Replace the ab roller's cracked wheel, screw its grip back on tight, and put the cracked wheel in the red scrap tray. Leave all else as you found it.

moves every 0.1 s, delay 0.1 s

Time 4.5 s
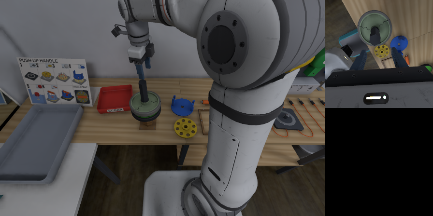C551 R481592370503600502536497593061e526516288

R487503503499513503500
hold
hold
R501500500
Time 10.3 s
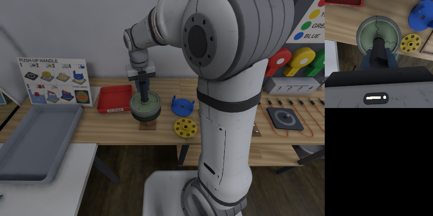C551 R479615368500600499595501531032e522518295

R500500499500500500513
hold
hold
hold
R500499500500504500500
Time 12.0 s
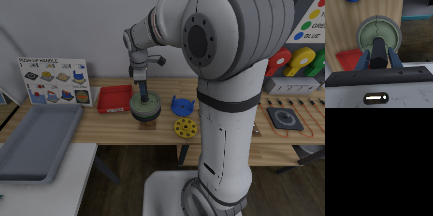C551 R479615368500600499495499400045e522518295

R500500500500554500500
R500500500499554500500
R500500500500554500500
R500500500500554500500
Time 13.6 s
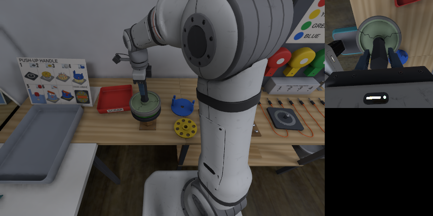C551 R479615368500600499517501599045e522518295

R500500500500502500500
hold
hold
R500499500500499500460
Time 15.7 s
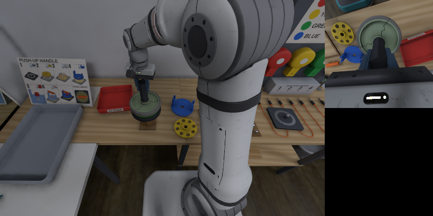C551 R479615368500600499400500505032e522518295

R500500500500446500500
R500500500500446500500
R500500500500446500500
R499500500500446500500
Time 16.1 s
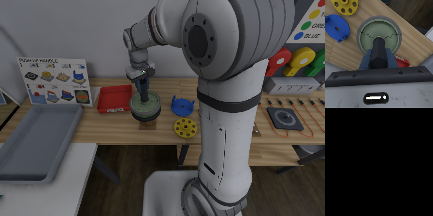C551 R479615368500600499434499425032e522518295

R499500500500446500500
R500500500500446500500
R500500499500446500500
R500500499500446500500
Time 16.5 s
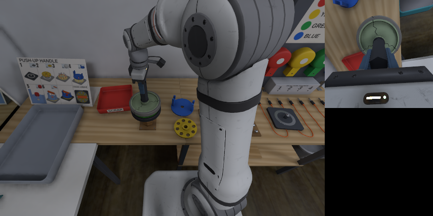C551 R479615368500600499509499400032e522518295

R500500500500446500500
R500500500500446500500
R500500500500446500500
R500500500500446500500
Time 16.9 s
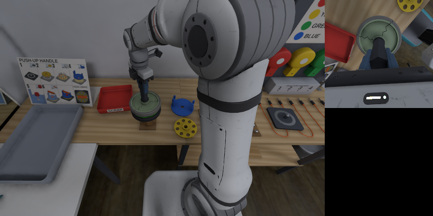C551 R479615368500600499571500430032e522518295

R500500499500446500500
R500500499500446500500
R500500499500449500500
R500500500500468500500
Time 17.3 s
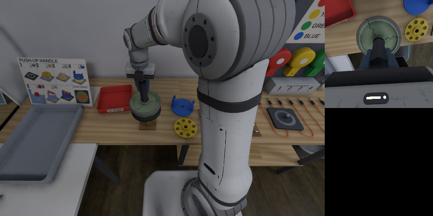C552 R479614368500600499599500512032e522518294

hold
R500500500500498500500
hold
hold
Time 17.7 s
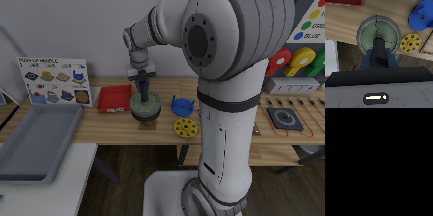C551 R479614368500600499595501531032e522518295

R500500499500500500513
hold
hold
R500500500
hold
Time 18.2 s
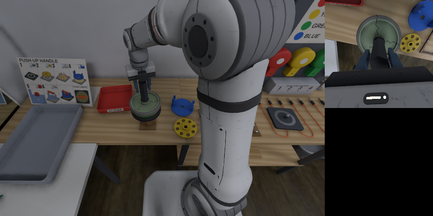C551 R479614368500600499595501531045e522518295

hold
R500500500500504500500
R500500500500523500500
R500500500500542500500
R500500500500552500500
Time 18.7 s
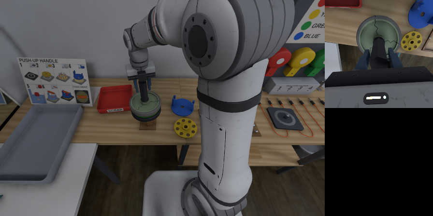C551 R479615368500600499598500517045e522518295

R500499500500554500500
R500499500500554500500
R500500500500554500500
R500500500500554500500
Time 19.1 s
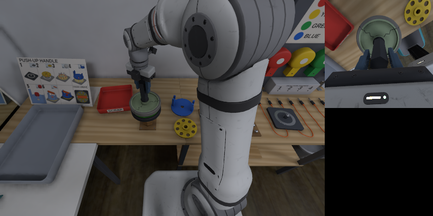C551 R479614368500600499576500434045e522518295

R500500499500554500500
R500500499500554500500
R500500500500553500500
R500500500499553500500
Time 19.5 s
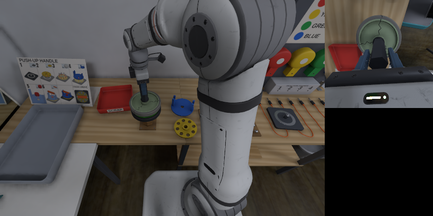C551 R479615368500600499505499400045e522518294

R500500500499554500500
R500500500500554500500
R500499500500554500500
R500499500500554500500
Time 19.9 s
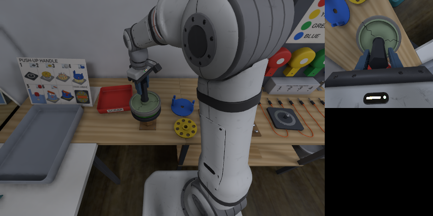C551 R479615368500600499432499427045e522518295

R500500500500554500500
R500500500500554500500
R500500500500554500500
R500500500500554500500
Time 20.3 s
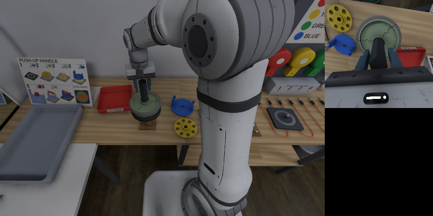C551 R479615368500600499401500489045e522518295

R500500500500554500500
R500500500500554500500
R500500500500554500500
R500500500500553500500
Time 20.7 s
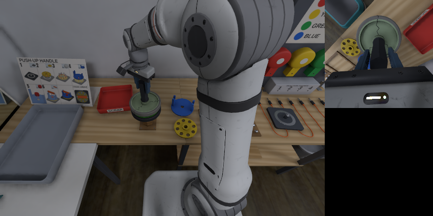C551 R479615368500600499430501572045e522518295

R500499499500553500500
R500499499500554500500
R500500500500551500500
R500500500500532500500
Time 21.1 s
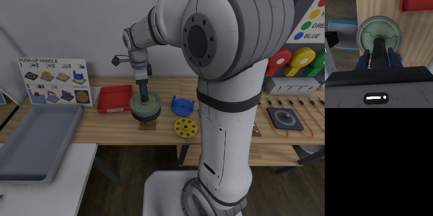C551 R479614368500600499493501600045e522518295

hold
hold
hold
R500500500500500500460
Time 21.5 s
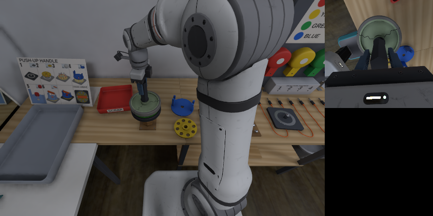C551 R479614368500600499521501598045e522518295

R500500500500500500460
R500500500500500500460
R500500500500500500464
hold
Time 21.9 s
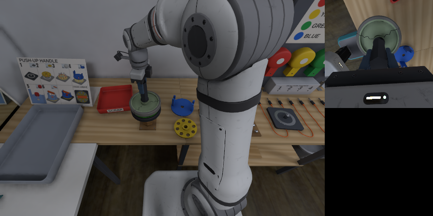C551 R479615368500600499521501598032e522518295

hold
R500500500500496500500
R500500500500478500500
R500500500500458500500
R500500500500448500500
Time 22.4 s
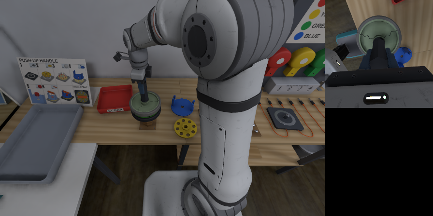C551 R479614368500600499507501600032e522518295

R500500500500446500500
R500500500500446500500
R500500500500446500500
R500500500500446500500
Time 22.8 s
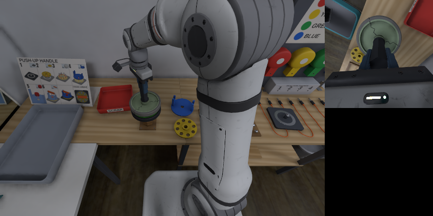C551 R479614368500600499427501569032e522518295

R500500500500446500500
R500500500500446500500
R500500500500446500500
R500500500500446500500
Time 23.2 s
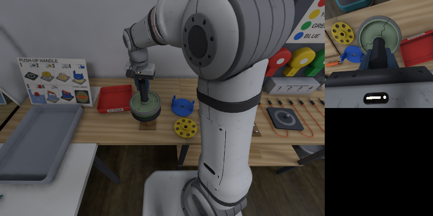C551 R479614368500600499400500495032e522518295

R500500500500446500500
R500500500500446500500
R500500500500446500500
R499500500500446500500
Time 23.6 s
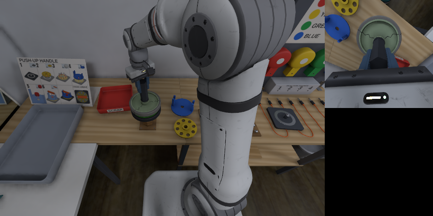C551 R479614368500600499434499424032e522518294

R499500500500446500500
R500500500500446500500
R500500500500446500500
R500500499500446500500
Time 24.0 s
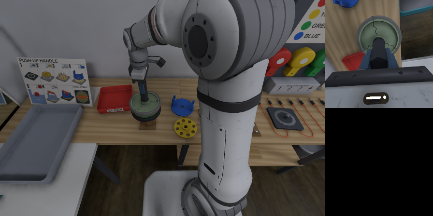C551 R479614368500600499509499400032e522518294

R500500499500446500500
R500500500500446500500
R500500500500446500500
R500500500500446500500
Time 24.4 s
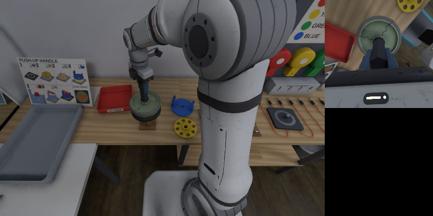C551 R479614368500600499571500430032e522518294

R500500499500446500500
R500500499500446500500
R500500499500450500500
R500500500500469500500
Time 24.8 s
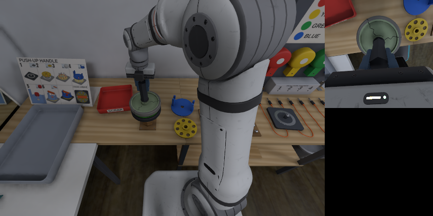C552 R479614368500600499600500503032e522518294

R500500500500489500500
R500500500500498500500
hold
R500500499500500500513
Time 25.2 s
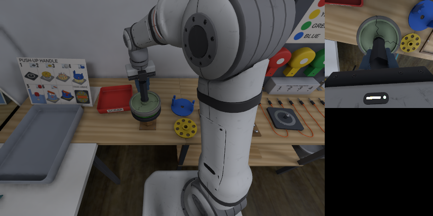C551 R479614368500600499595501531032e522518295

hold
hold
hold
R500500501500504500500
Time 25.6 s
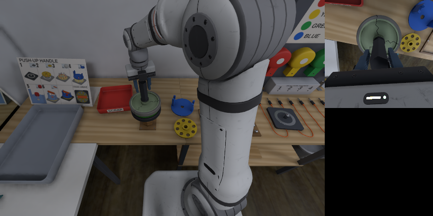C551 R479614368500600499595501531045e522518294

R500500501500522500500
R500499500500542500500
R500499499500552500500
R500500500500554500500
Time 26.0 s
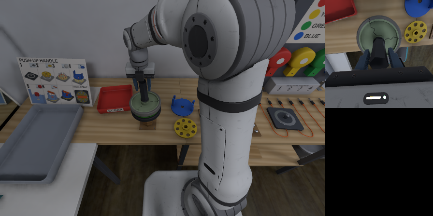C551 R479614368500600499599500489045e522518294

R500500500500554500500
R500500500500554500500
R500500500500554500500
R500500500500554500500
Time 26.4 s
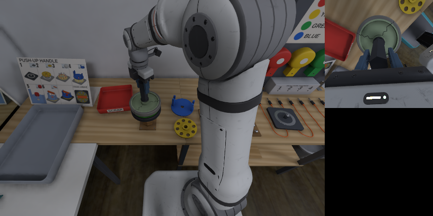C551 R479614368500600499561500421045e522518294

R500500500500554500500
R500499500500554500500
R500499500500554500500
R500500500499554500500
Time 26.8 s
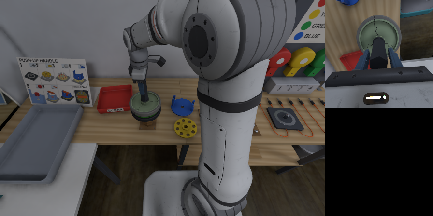C551 R479614368500600499484499401045e522518294

R500500500499553500500
R500500500500553500500
R500500499500554500500
R500500499500554500500
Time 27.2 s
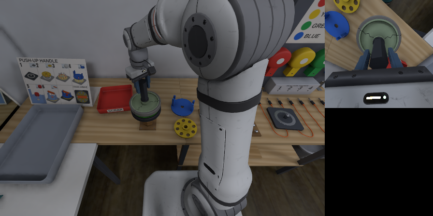C551 R479614368500600499413499451045e522518295

R500500500500554500500
R500500500500554500500
R500500500500554500500
R500500500500554500500
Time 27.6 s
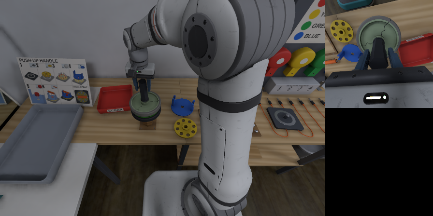C551 R479614368500600499402500519045e522518295

R500499500500554500500
R500499500500554500500
R500500500500554500500
R500500500500554500500
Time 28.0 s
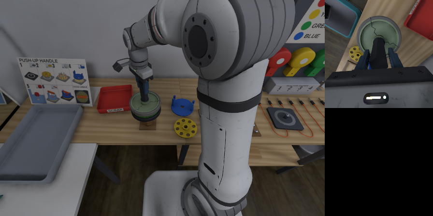C551 R479614368500600499446501584045e522518295

R500500500500554500500
R500500500500550500500
R500500500500531500500
R500500500500511500500
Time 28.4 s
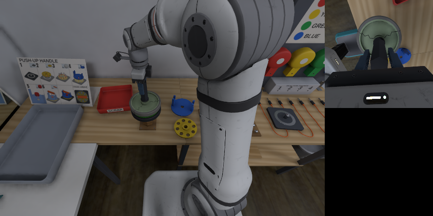C551 R479614368500600499517501598045e522518295

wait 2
R500499500500500500460
R500499500500500500460
R501500500500500500460
R501500500500500500460
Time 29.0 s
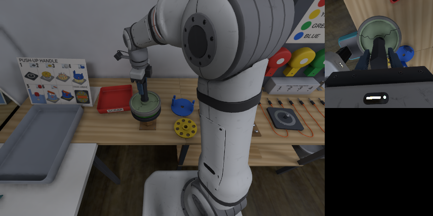C551 R479614368500600499521501598041e522518295

hold
hold
R500500499500496500500
R500500499500477500500
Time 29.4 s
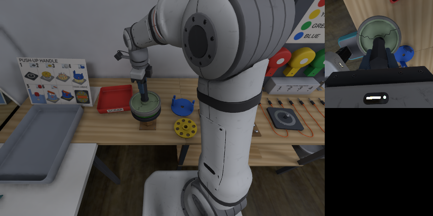C551 R479614368500600499521501598032e522518295

R500500500500458500500
R500500500500448500500
R500500500500446500500
R500500500500446500500
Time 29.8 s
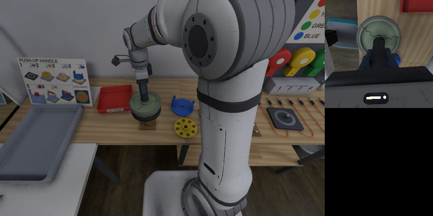C551 R479614368500600499460501592032e522518294

R500500500500446500500
R500500500500446500500
R500500500500446500500
R500500500500446500500
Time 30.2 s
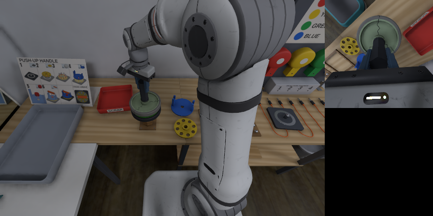C551 R479614368500600499406500535032e522518295

R500500500500446500500
R500500500500446500500
R500500500500446500500
R500500500500446500500
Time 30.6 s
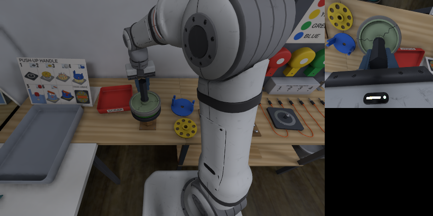C551 R479614368500600499410500456032e522518294

R500500500500446500500
R500500500500446500500
R499500500500446500500
R499500500500446500500
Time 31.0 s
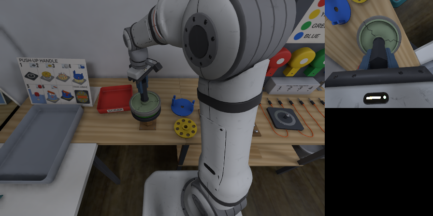C551 R479614368500600499460499408032e522518294

R500500500500446500500
R500500499500446500500
R500500499500446500500
R500500500500446500500
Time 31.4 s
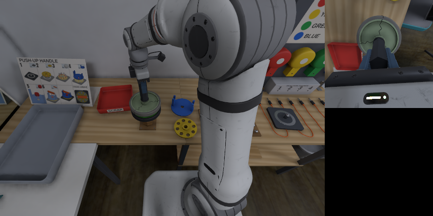C551 R479614368500600499547500412032e522518294

R500500500500446500500
R500500500500446500500
R500500500500446500500
R500500499500446500500
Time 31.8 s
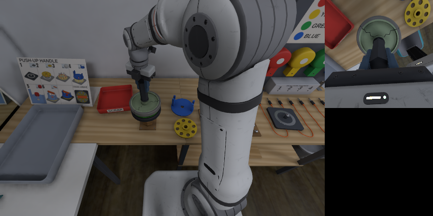C551 R479614368500600499593500464032e522518294

R500500499500450500500
R500500500500469500500
R500500500500489500500
R500500500500498500500
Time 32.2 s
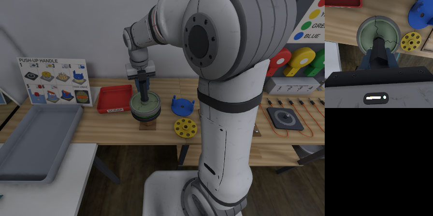C551 R479614368500600499596501529032e522518294

hold
R500500499500500500513
hold
hold
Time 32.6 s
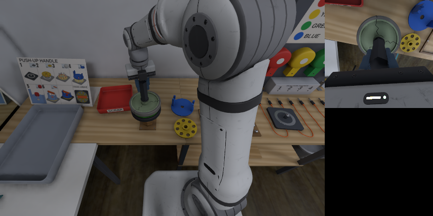C551 R479614368500600499595501530034e522518294

hold
R500500500500504500500
R500500500500522500500
R500500500500542500500
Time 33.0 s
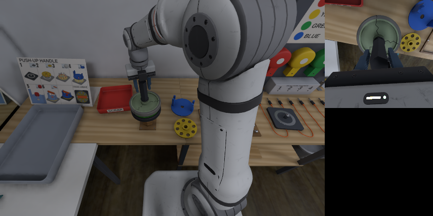C551 R479614368500600499596501528045e522518294

R500499500500552500500
R500499500500554500500
R500500500500554500500
R500500500500554500500
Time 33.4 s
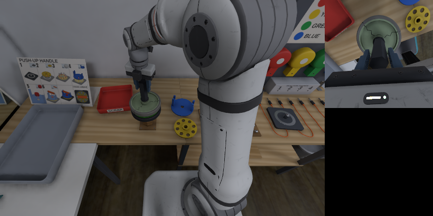C551 R479614368500600499587500451045e522518294

R500500500500554500500
R500500500500554500500
R500500500500554500500
R500500500500554500500
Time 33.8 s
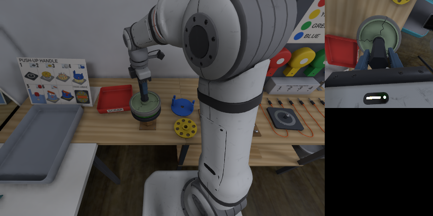C551 R479614368500600499534500406045e522518294

R500500500499554500500
R500500500499554500500
R500500500500554500500
R500499500500553500500
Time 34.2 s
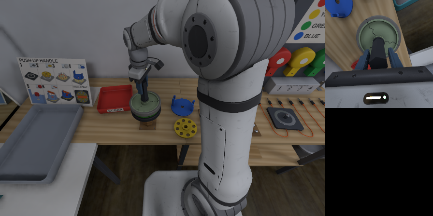C551 R479614368500600499456499410045e522518295

R500499500500553500500
R500500500500554500500
R500500500500554500500
R500500500500554500500
